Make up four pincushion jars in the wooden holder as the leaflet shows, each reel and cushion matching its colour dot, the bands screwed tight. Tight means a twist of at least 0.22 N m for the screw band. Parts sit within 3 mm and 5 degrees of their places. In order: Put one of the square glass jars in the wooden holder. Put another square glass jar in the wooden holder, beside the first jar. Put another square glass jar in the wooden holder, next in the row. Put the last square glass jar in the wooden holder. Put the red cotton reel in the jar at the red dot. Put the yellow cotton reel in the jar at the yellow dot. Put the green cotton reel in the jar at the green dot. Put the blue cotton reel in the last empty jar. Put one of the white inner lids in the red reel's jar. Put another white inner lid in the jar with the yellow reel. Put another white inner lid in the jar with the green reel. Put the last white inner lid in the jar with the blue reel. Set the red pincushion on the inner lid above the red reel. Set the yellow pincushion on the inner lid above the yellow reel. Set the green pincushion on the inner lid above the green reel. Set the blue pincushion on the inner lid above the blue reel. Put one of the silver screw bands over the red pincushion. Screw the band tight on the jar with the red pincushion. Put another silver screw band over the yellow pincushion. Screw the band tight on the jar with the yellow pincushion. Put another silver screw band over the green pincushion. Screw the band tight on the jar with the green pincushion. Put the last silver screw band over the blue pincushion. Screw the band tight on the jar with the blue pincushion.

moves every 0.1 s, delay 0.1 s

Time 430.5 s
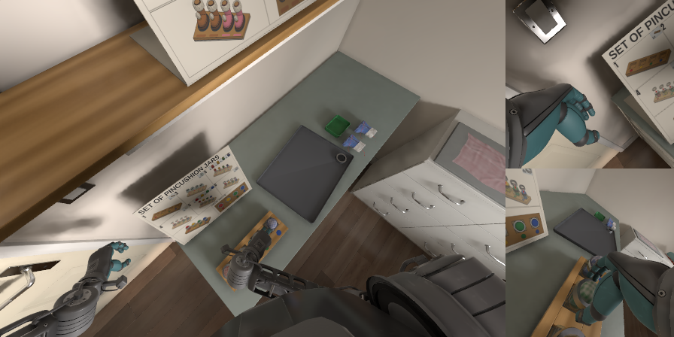C569 R509696244500600500572500570067t515505624i524587625m507587626r490541563e577641198 L392664233500600500558500418029t515475624i524431625m506431626r490460566e378537180 E481569

R500480500500499500500
R506473505500497500500i500501500
R517474515500495500500
R529481525500493500500
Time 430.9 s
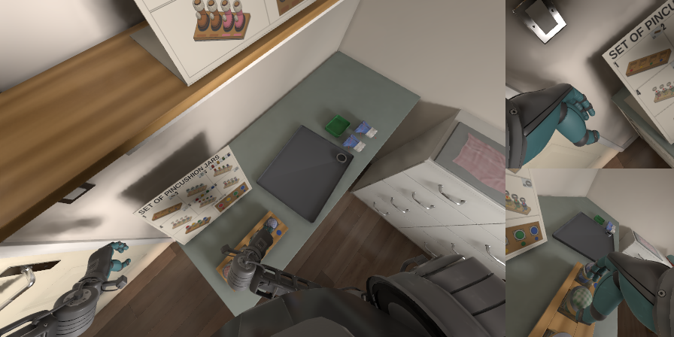C569 R511687246500600500569500572066t515506624i524587625m507587626r490540566e579641197 L392664233500600500558500418029t515475624i524431625m506431626r490460566e378536180 E481569

R537491532500492500500
R541498536500492500500e537493507
R542500538500492500500e536491506
R542500537500492499500e538490512
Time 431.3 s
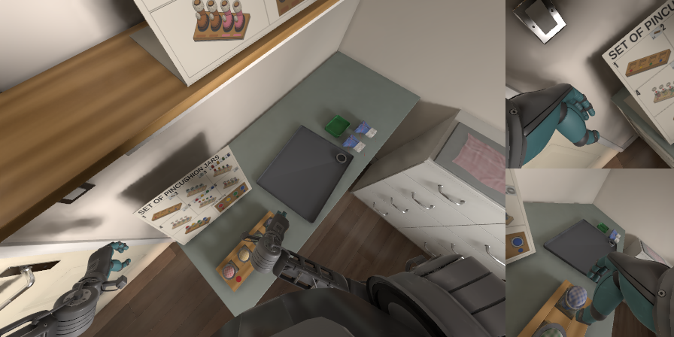C568 R527684260500600500561501580066t515506624i524587625m507587626r490540566e593639201 L392664233500600500558500418029t515475624i524431625m506431626r490460566e378536180 E481569

R542499538501492499500e540488518
R542499538501492500500e540485519
R542500537500493500500e539482518
R542500537500493500500e538480519
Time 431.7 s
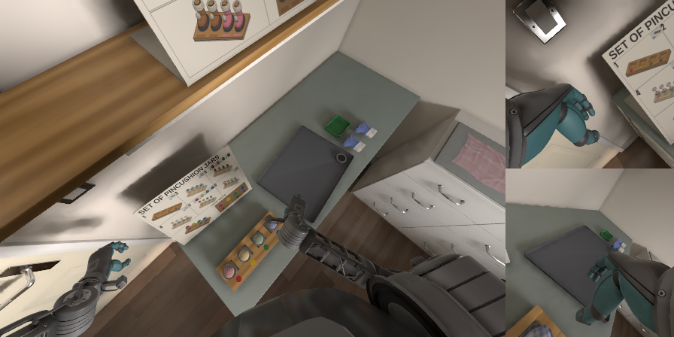C568 R546684276500600500550500586066t515506624i524587625m507587626r490540566e610634207 L392664233500600500558500418029t515475624i524431625m506431626r490460566e378537180 E481569

R542499537500492500500e537477519
R542499537500492500500e536474519
R542499537501493500500e533471519
R542500537501493500500e530470519
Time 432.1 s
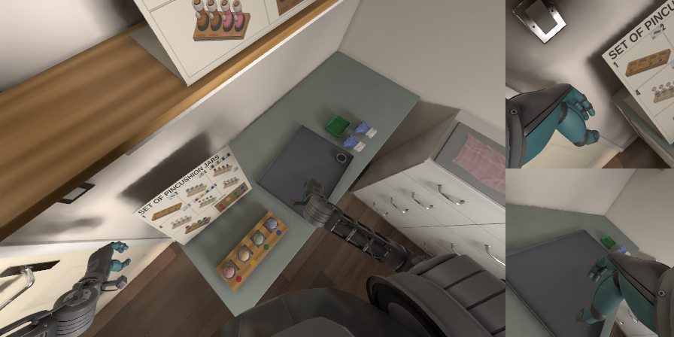C569 R564684292500600500540500592066t515506624i524587625m507587626r490540566e627624216 L392664233500600500558500418029t515475624i524431625m506431626r490460566e378536180 E481569

R542500537500492500500e527469519
R542499537500492500500e524469518
R542499538501492500500e521470518
R542500537501493500500e518471519
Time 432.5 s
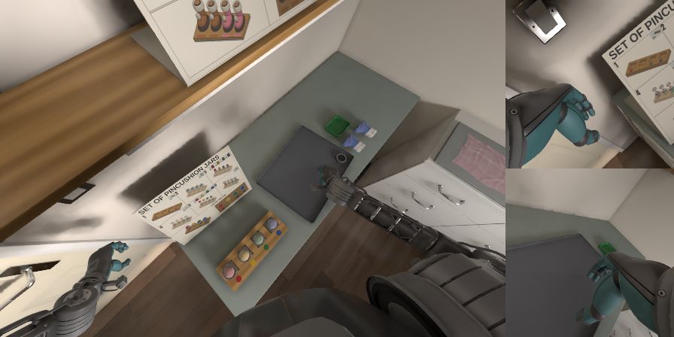C568 R583684308500600500528500596066t515506624i524587625m507587626r490540566e639611224 L392664233500600500558500418029t515475624i524431625m506431626r490460566e378537180 E481569

R542500537500493500500
R542499537500492500500
R542499537500492500500
R542500537500493500500e507473526
